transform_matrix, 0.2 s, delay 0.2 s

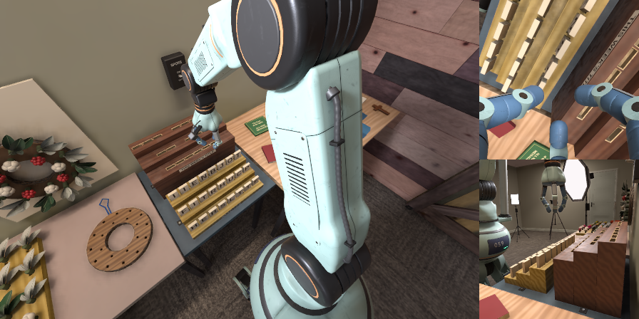R 451 -44 282, 1 0 -100, 100 0 1, 33, tips 0 -25 147, 22 12 146, -22 12 146. Base. Camera 29 164 790, 46 -37 -80, -63 -78 0
matrix: -0.003 1.000 0.007 0.451 1.000 0.003 0.001 -0.044 0.001 0.007 -1.000 0.282; gripper: 0.033; thumb: 0.000 -0.025 0.147; index: 0.022 0.012 0.146; middle: -0.022 0.012 0.146
base: 0.000 0.000 0.000

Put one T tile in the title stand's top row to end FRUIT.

matrix: -0.003 1.000 0.007 0.451 1.000 0.003 0.001 -0.054 0.001 0.007 -1.000 0.275; gripper: 0.034
